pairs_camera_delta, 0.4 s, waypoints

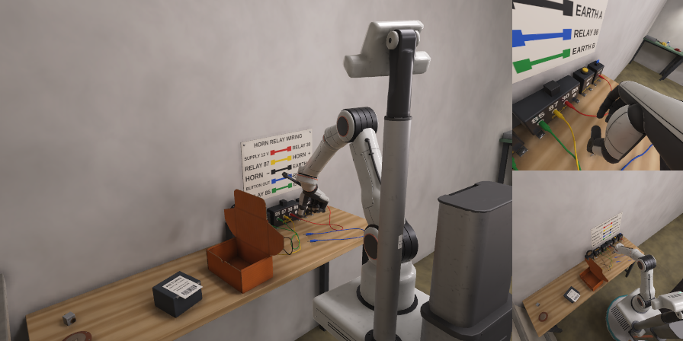R 229 212 1652, -19 89 42, 64 -21 74, 9, tips 24 45 154, 25 88 156, 9 62 105, -14 57 94, -30 56 85. Base. Camera 761, -5 -96 -28

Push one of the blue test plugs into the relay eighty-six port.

position x=+41 y=+57 z=-96 rotation rx=-1.4 ry=-21.9 rz=-14.9 grip=+1 thumb thumb_x=-1 thumb_y=+0 thumb_z=+0 index index_x=+0 index_y=+0 index_z=+1 middle middle_x=+0 middle_y=+0 middle_z=+0 ring ring_x=+0 ring_y=+0 ring_z=+0 little little_x=+0 little_y=+0 little_z=+0
